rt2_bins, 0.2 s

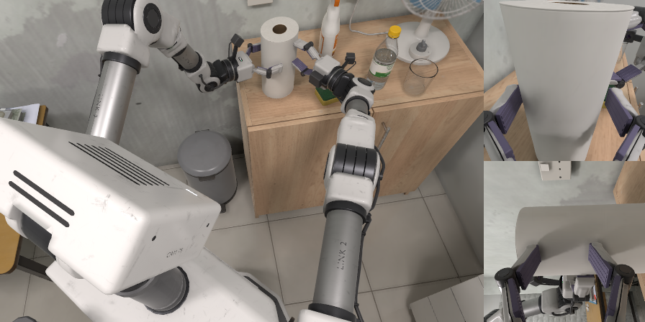R 745 207 971, 20 98 0, 0 0 -100, 68. L 724 273 943, 89 -45 -10, -45 -89 -1, 96. Camera 69 -165 1664, 37 35 -86, 60 -80 -7

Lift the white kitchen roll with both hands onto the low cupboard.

0 128 123 128 128 128 128 62 123 130 104 137 145 128 1
